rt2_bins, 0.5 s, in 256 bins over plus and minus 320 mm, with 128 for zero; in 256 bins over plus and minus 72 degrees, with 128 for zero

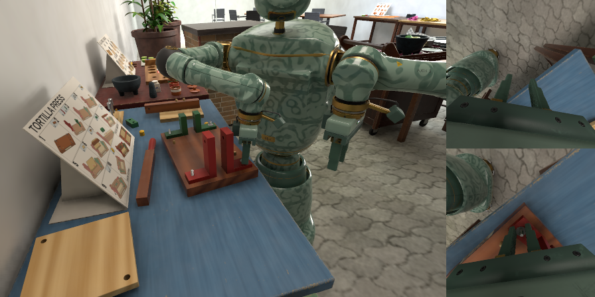R 431 51 58, 7 -5 -100, 88 47 4, 20. L 442 304 143, 0 0 -100, 99 -11 0, 36. Base. Camera 1004 378 483, -70 -50 -51, -57 82 -3

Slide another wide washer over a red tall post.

0 128 128 128 128 128 128 181 128 128 128 128 128 128 172 128 128 128
